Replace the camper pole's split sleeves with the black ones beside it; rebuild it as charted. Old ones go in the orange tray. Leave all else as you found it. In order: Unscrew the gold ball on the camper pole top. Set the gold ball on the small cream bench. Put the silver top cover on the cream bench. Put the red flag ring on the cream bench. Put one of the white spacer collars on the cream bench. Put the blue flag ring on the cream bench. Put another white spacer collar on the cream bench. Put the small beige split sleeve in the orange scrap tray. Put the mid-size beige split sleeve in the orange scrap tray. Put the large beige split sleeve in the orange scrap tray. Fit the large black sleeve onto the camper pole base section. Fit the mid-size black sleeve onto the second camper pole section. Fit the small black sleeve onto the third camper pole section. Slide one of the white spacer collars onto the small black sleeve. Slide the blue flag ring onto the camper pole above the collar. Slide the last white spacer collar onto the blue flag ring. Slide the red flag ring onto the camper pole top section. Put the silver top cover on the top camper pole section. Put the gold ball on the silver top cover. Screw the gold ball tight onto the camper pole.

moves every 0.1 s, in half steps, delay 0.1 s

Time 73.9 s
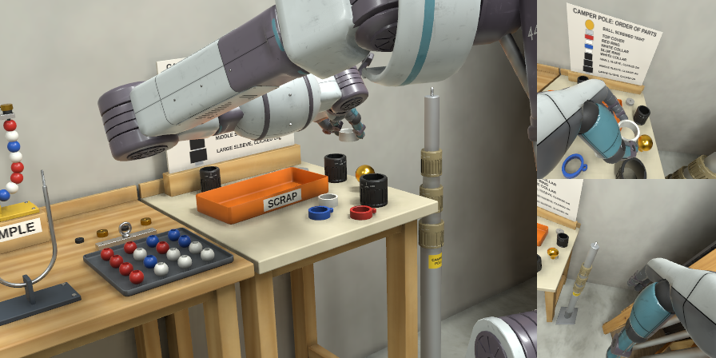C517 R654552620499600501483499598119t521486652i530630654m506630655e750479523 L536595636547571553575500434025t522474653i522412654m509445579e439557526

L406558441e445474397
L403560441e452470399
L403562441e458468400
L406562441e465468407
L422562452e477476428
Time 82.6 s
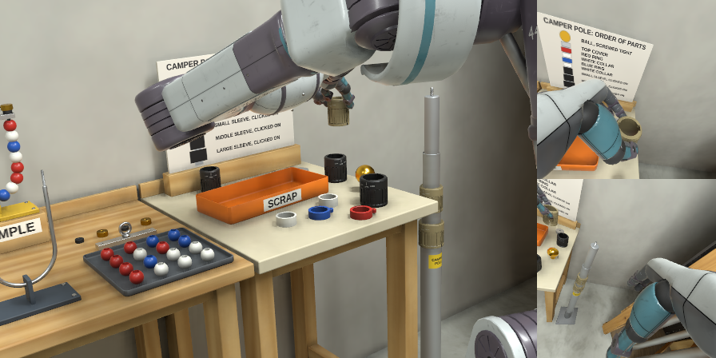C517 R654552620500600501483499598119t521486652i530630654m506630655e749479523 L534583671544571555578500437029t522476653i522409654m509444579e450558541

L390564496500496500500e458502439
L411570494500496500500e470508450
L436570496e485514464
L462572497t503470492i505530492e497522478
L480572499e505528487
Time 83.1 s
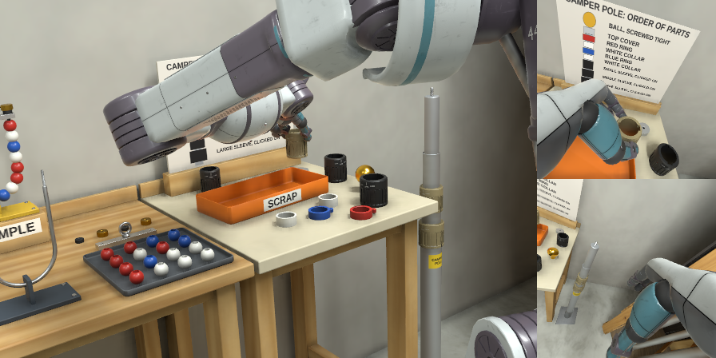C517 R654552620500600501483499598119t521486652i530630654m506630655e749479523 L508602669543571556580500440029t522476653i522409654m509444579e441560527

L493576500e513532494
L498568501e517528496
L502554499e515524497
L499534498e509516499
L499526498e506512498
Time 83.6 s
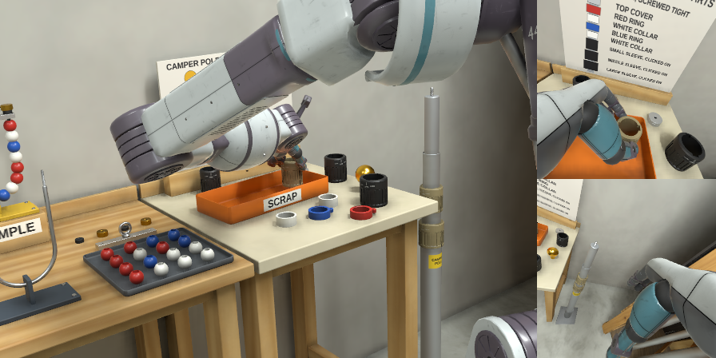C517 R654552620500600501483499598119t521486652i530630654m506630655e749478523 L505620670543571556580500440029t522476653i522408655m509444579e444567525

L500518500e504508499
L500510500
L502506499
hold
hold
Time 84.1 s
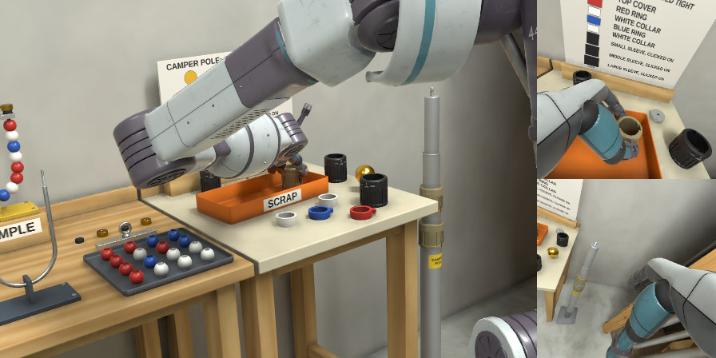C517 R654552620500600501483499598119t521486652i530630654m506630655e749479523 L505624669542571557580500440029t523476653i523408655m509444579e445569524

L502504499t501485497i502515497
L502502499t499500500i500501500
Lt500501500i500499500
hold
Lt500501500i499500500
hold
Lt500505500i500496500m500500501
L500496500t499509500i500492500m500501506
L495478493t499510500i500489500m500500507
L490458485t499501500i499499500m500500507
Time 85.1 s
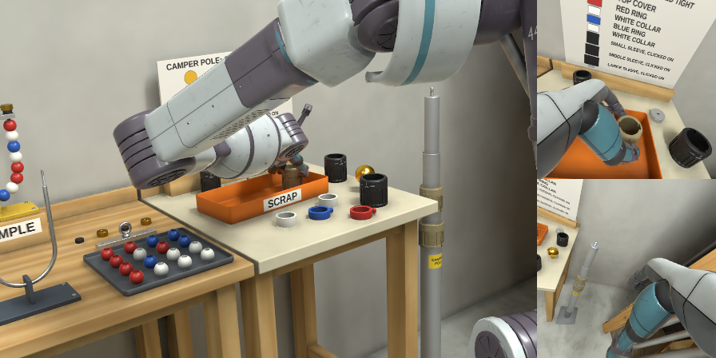C517 R654552620500600501483499598119t521486652i530630654m506630655e749479523 L505624669542571556580500440038t523482653i522402655m509445581e445569524

L493448480t499500500i499500500m500500507
L512448479t500503500i500498500m500501506e484476494
L553466485500502500500t500505500i500495500e504492512
L591486490m499500502e526516531
L618502491497504500500e543532541
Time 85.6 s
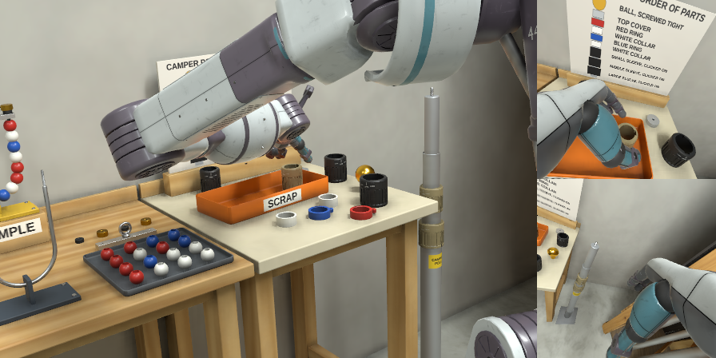C517 R654552620500600501483499598119t521486652i530630654m506630655e749478523 L508612665543570557580501440047t522488653i522395655m509446592e441565523

L629500493m500500501e554536546
L631498492500504500500e560534548
L628504489500504500500e565536548
L628502491500504500500e570534549
L631500492500504500500e576532550
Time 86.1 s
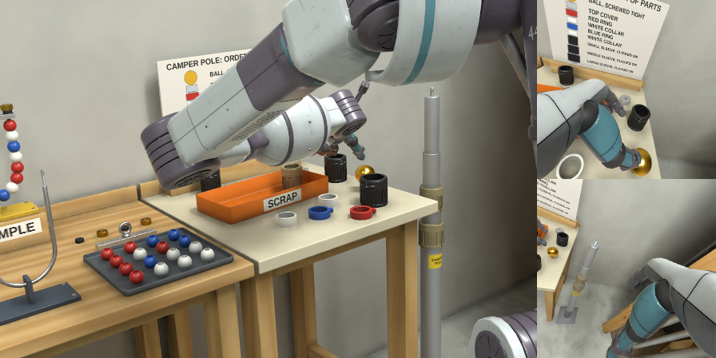C517 R654552620500600501483499598119t521486652i530630654m506630655e749478523 L542612662544571555578500437050t521490653i521394655m509446593e456574535

L631500492500504500500e580530549
L628504491500504500500e584528547
L619514503e586526543
L605530515500502500500e587524537
L584546527e579524530
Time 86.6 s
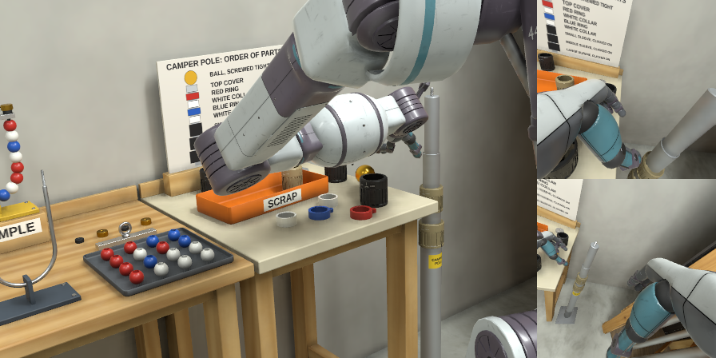C517 R654552620500600501483499598119t521486652i530630654m506630655e749478523 L577613661546571554576500435050t521490653i521394655m509446593e478582549

L565558538e572520523
L549570542e565520516
L536570541e558518510
L524574527e546520502
L513572518t500497500i500501500e534520496
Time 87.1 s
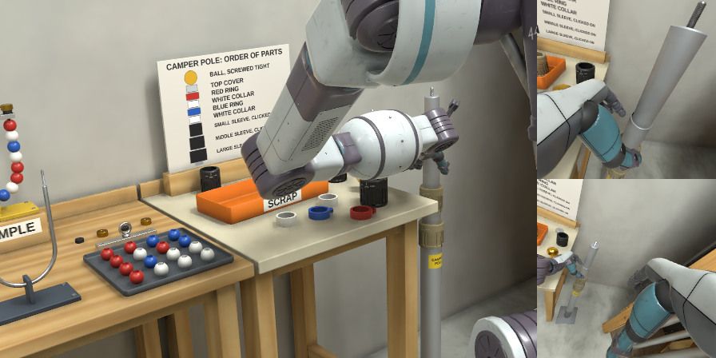C517 R654552620500600501483499598119t521486652i530630654m506630655e749478523 L595630671546571553575500434050t522490653i521394655m509446593e498587555

L504564509t500494500i500504500e523518491
L500550503t500491500i500507500e515514490
L497528500t500489500i500510500
L497510500t500489500i500511500
Lt500499500i500501500
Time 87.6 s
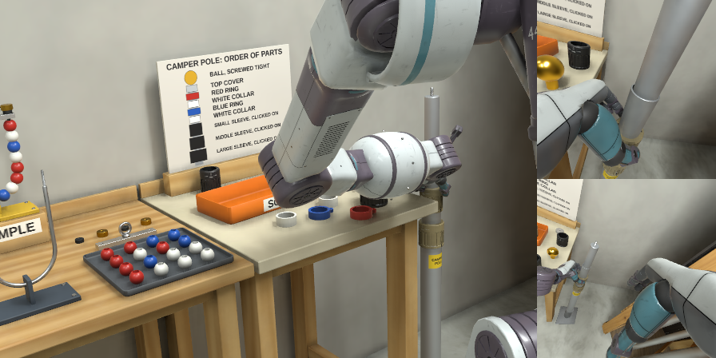C517 R654552620500600501483499598119t521486652i530630654m506630655e749478523 L597644673547571553575500434038t522482653i521401655m509446593e504591554

Lt500491499i501509499m500500498
Lt501479496i503521496m500501496
L498502501t502470494i504529494
Lm500500496
Lt502467492i504532492m500500496
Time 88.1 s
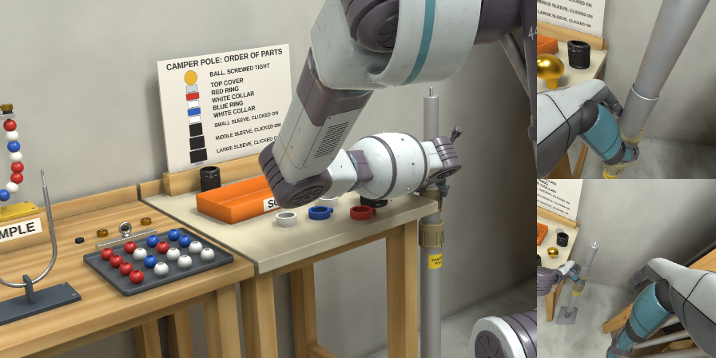C517 R654552620500600501483499598119t521486652i530630654m506630655e749478523 L597644674547571553575500434033t522479653i522405655m509447589e504592554

Lm500500496
Lm500500496
L498500501i505531493m500500496
L498490501
L498478501m500500497
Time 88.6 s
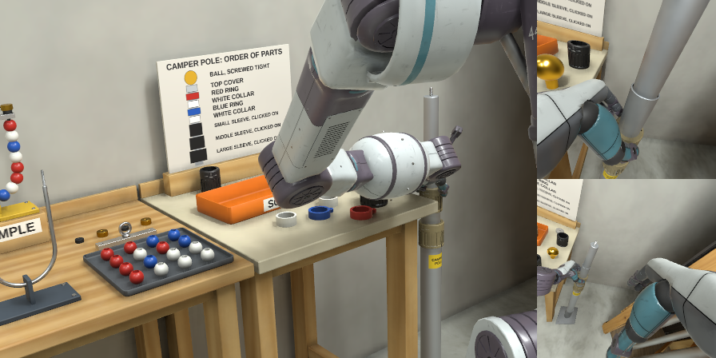C517 R654552620500600501483499598119t521486652i530630654m506630655e749478523 L597644673547571553575500434032t521479653i522405655m509446583e504591554

L498458501
L498438501m500499498e482478513
L500418500e479470519
L501392502t503468492m500498498e477464523
L500376503e479460526
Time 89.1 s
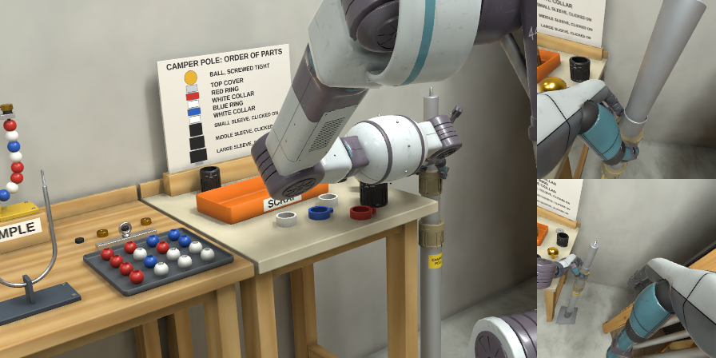C517 R654552620500600501483499598119t521486652i530630654m506630655e749479523 L597629673547571553575500434033t521478653i522405655m509445580e501588556

L501372502e481456528
L503368500e485452530
L503368500e488450532
L503368500e493450532
L503372500e496448532
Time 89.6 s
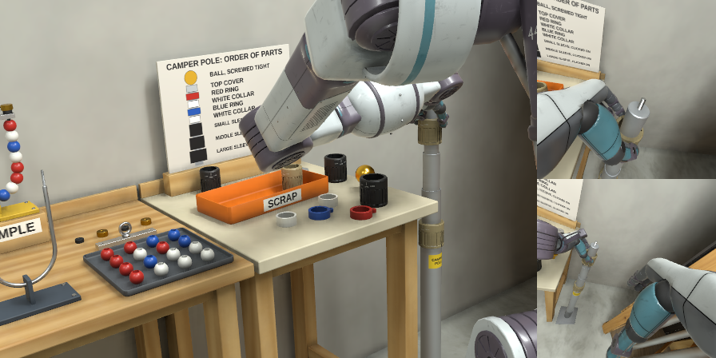C517 R654552620500600501483499598119t521486652i530630654m506630655e749478523 L596594674546571554576500434033t521478653i522405655m509444578e496576564

L503380500500502500500e500448532
L503392500e501452529
L500402500e503456525
L492412499e497460519
L461432493e471470503
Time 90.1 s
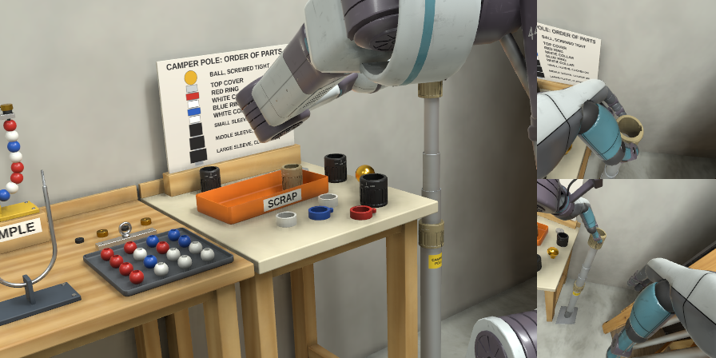C517 R654552620500600501483499598119t521486652i530630654m506630655e749478523 L596565674547571553575500434033t521478653i522405655m509444578e496563571

L426460488e439484482
L394490484500498500500e414500460
L376518479500496500500t504468492e402512444
L372540477500496500500e402520432
L379548480500494500500e408520427
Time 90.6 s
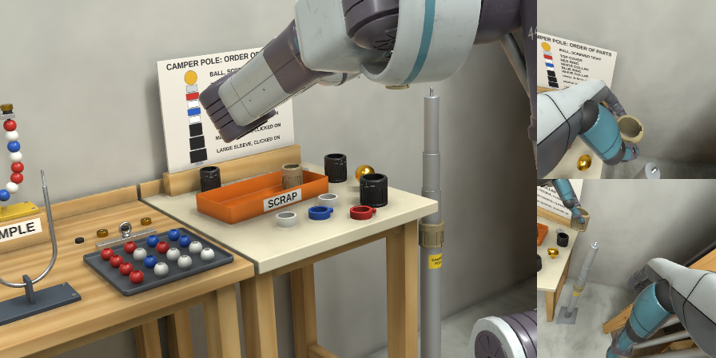C517 R654552620499600501483499598119t521486652i530630654m506630655e749479523 L572561669545571554576500435033t522478653i522405655m509444578e479560564

L381554480500492500500e414516426
L383556479500492500500e419514422
L382554477500494500500e422510420
L380554479500494500500e426504418
L380554479500492500500e433500418
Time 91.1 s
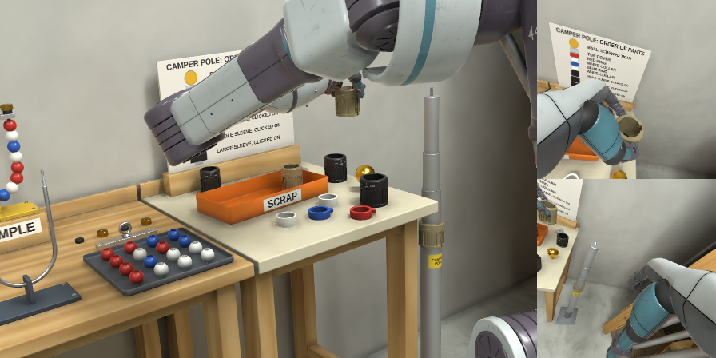C517 R654552620499600501483499598119t521486652i530630654m506630655e750479523 L539575663542571557580500440033t522478653i522405655m509444578e456564543

L380554479500492500500e437496417
L380554479500492500500e441492419
L380556479500492500500e447490420
L380554479500492500500e452486424
L384554481500492500500e458486429
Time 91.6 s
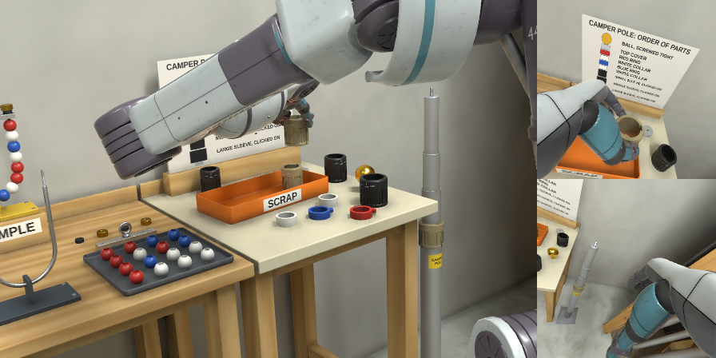C517 R654552620499600501483499598119t521486652i530630654m506630655e749479523 L506590657538571560584500446033t522478653i522405655m509444578e439563521

L403560483500494500500e472492442
L428564487500496500500e484500455
L455570492e496512473
L478576496500498500500e504524485
L492572499e513530494
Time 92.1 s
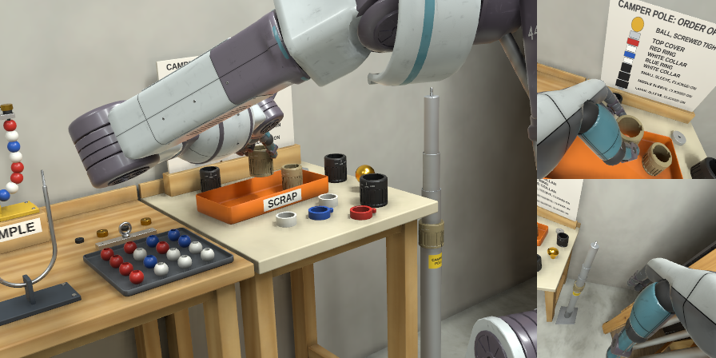C517 R654552620500600501483499598119t521486652i530630654m506630655e749478523 L485608653536571561586500449033t522478653i522405655m509444578e432562506

L500568500e515528497
L500552500
L500538497
L500526497
L500520500
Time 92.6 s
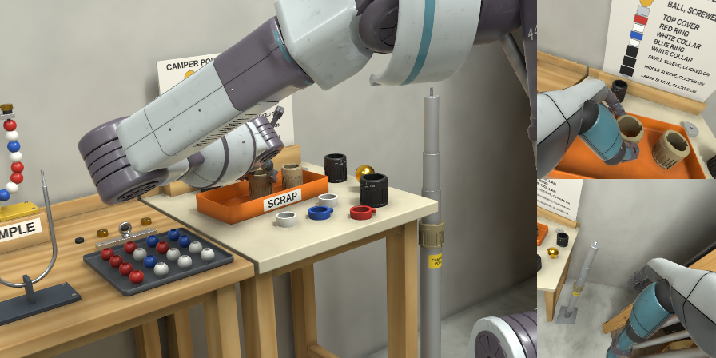C517 R654552620500600501483499598119t521486652i530630654m506630655e749479523 L485623653536571561586500450033t522478653i522405655m509444578e435568505

L500510500
L500508500
hold
hold
L500502500t501476495i502524495
L500498500t500492499i500508499
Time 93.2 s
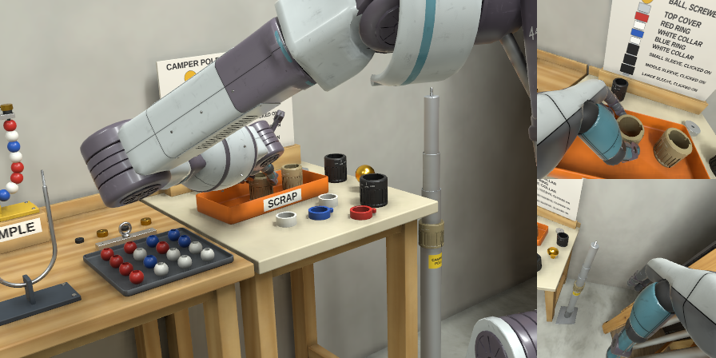C517 R654552620500600501483499598119t521486652i530630654m506630655e749478523 L485624653536570562586500450033t524478653i523404655m509444578e436570505

Lt500501500i500499500
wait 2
Lt500501500i501500500
Lt500502500i500498500
L500496500t500508500i500493500m500501504
L495478493t499510500i499490500m500502508
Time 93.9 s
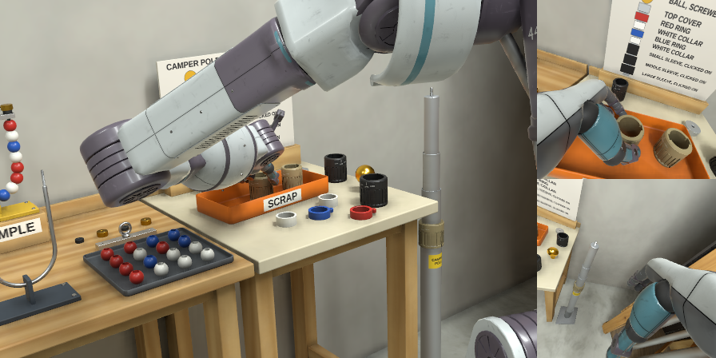C517 R654552620500600501483499598119t521486652i530630654m506630655e749479523 L485624653535571561587500450039t524482653i523401655m509444578e436570505

L491458484t498502500i499498500m500502509
L501446480t498501500i499499500m500501509e479468490
L522448482500502500500t499503500i500497500m500500506
L561468494500504500500t500506500i500494500m500499504
L599490506498506501500i500496500m500499502e530528540
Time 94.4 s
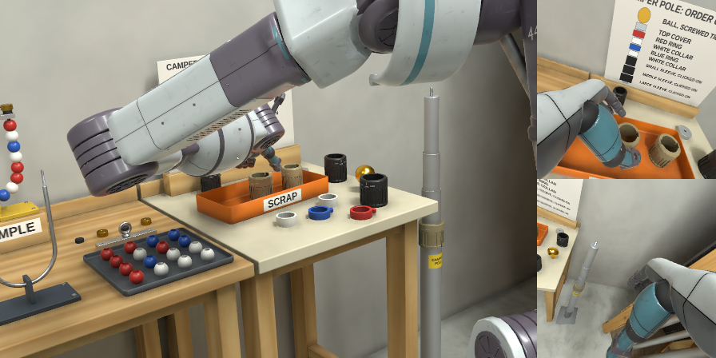C517 R654552620500600501483499598119t521486652i530630654m506630655e749479523 L487612649536570561586500449049t521489653i522393655m509446591e432564503

L624500514498508501500i500499500e544538557
L631500516500508500500e552542561
L634506514499508498500e559546561
L633502512500508500500e565544562
L633500512500508500500e571540563
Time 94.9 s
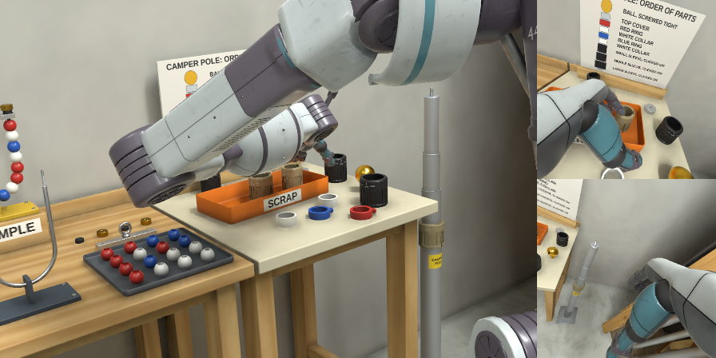C517 R654552620500600501483499598119t521486652i530630654m506630655e749478523 L521612653540571558582500443054t522493653i522391655m509445592e444574517

L633502512500506500500e575538562
L634502514500506500500e578534563
L634502514500508500500e581532561
L632500515500508500500e584528558
L630502515500508500500e589524555
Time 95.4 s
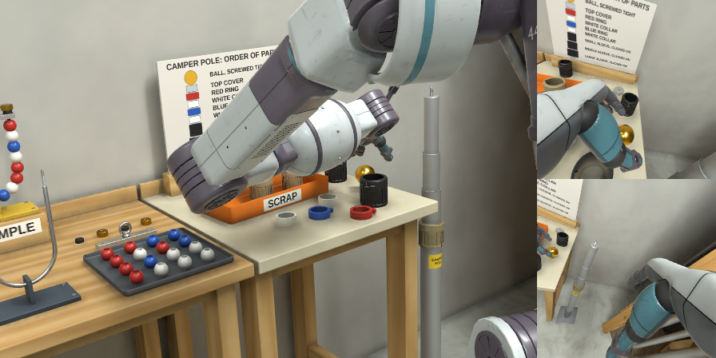C517 R654552620500600501483499598119t521486652i530630654m506630655e749478523 L558612657544571555578500438054t522493653i522391655m509445592e465584534

L625512518500506500500e591522551
L615526525500506500500e590520545
L592540534e581518536
L570554541e574516526
L554568546500496497500e574518519
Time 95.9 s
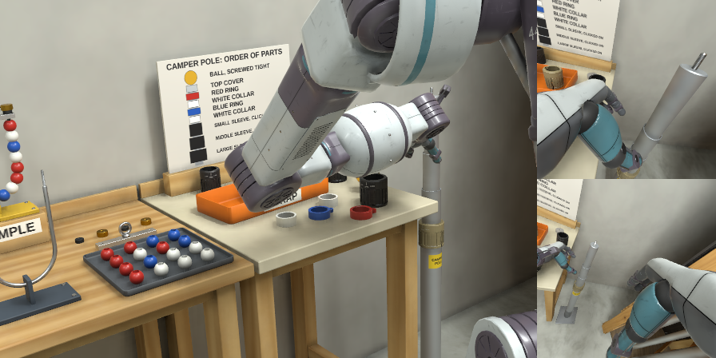C517 R654552620500600501483499598119t521486652i530630654m506630655e749478523 L588619664546571553575500434054t522493653i522391655m509445592e489590548

L542576544502486499500e582522513
L531584530500466500500e604532506
L521586517500448500500e629536500
L516582506501438502500e641530497
L512574499501438502500e635506508
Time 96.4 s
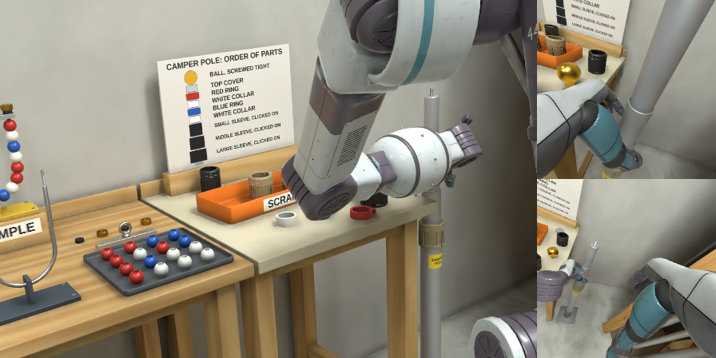C517 R654552620500600501483499598119t521486652i530630654m506630655e749478523 L597640673531571564591499458055t522493653i522391655m509445592e515597552

L505572494500456503500e593484521
L499570498500476503500e553472527
L494576499498488501500e532476524
L496574501t500498500i500501500e526486513
L496566498t500494500i500505500e526498499
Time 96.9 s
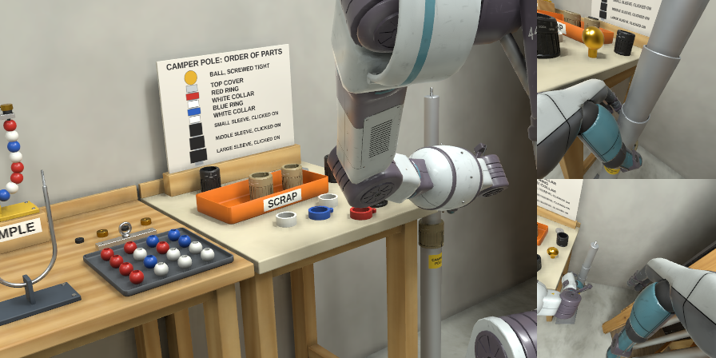C517 R654552620500600501483499598119t521486652i530630654m506630655e749478523 L598660673511570570599500484055t522493653i522391655m509445592e538594557

L499552498t500491500i500508500e524504493
L502528499t500489500i500510500
L499512498t500489500i500510500
Lt499499500i500501500
Lt500489499i501509499m500501499
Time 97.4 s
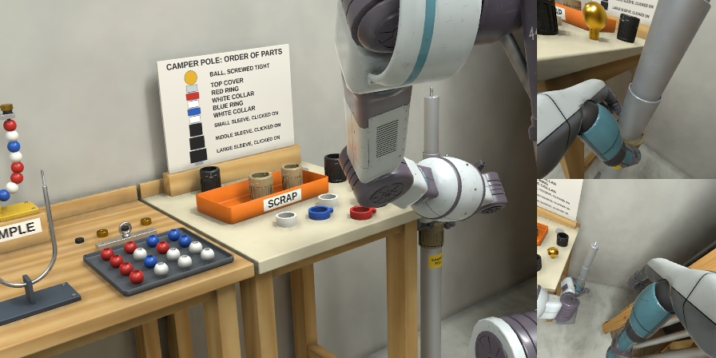C517 R654552620500600501483499598119t521486652i530630654m506630655e749479523 L598669673511571570599500484042t522486654i522401655m509445592e543594556

Lt500477497i502521497m500500496
Lt501468495i504528495
Lm500500496
Lt500465493i504531493m500500496
Lm500500496
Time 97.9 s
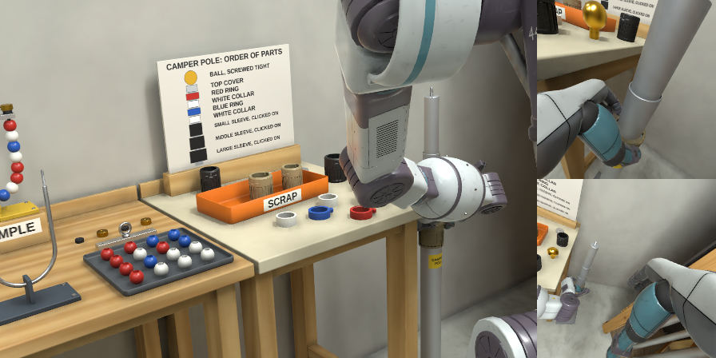C517 R654552620500600501483499598119t521486652i530630654m506630655e749479523 L598669673511571570599500484039t523484653i522403655m509445587e543594556

Lm500500496
L497500500m500500496
L497492500
L497480500m500499497
L498460501
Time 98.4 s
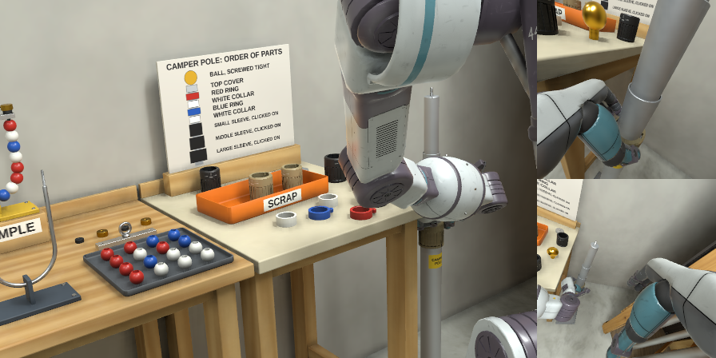C517 R654552620500600501483499598119t521486652i530630654m506630655e749479523 L598668673511571570599500485039t522484653i521403654m509445581e543594556

L497446500
L498424501e463486514
L498406501500502500500e451470527
L495394503500512500500e428464530
L495392503500526500500e409466524
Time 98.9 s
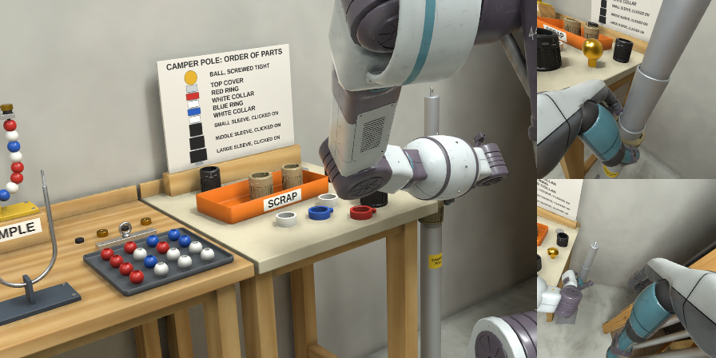C517 R654552620500600501483499598119t521486652i530630654m506630655e749479523 L598648673512571570598500483039t520483653i521403654m509444579e533591560

L491392504500542500500e388462517
L490388507500552500500t504466493i505532493m500500499e375452514
L490386507500558500500e374442512
L492388503500556497500e385438510
L494382502500538497500e419438513
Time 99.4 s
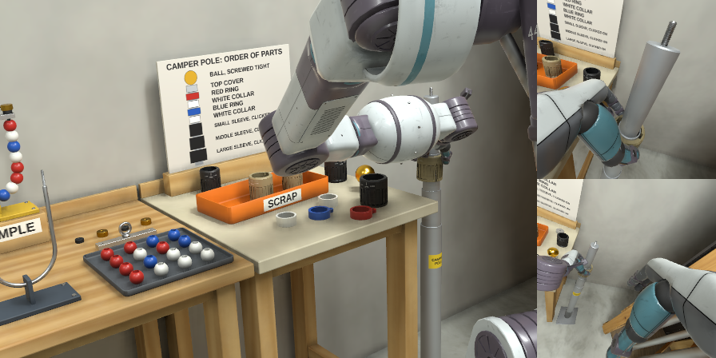C517 R654552620500600501483499598119t521486652i530630654m506630655e749479523 L597619674539571558583501444039t521483653i522402654m509444579e505579564

L498376501e455442519
L503372500500506500500e478444525
L503374500e487446526
L501376502e491446526
L500384500e496446525
